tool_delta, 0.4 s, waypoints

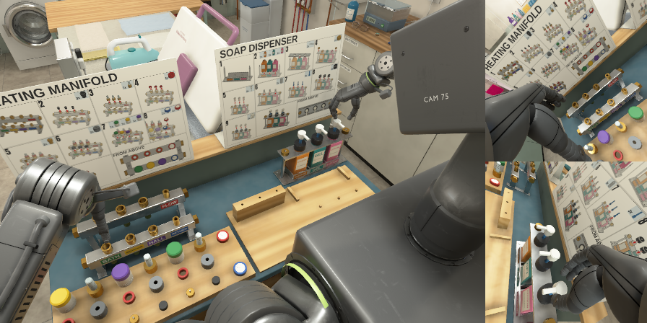R 326 576 814, 3 100 0, -97 3 25, 30, tips 12 18 104, 17 61 105, 4 60 105, -10 61 102, -23 63 92. L -253 463 336, 0 100 0, 46 0 -89, 81, tips 13 10 103, 18 -89 104, 3 -90 105, -11 -90 102, -24 -88 86. Base. Camera 794, 1 69 72, 100 -1 0

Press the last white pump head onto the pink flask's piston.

R592418458500500500501t500500500i500500500m500500500r500499500l500499500 L500501499500500500500 B500500500
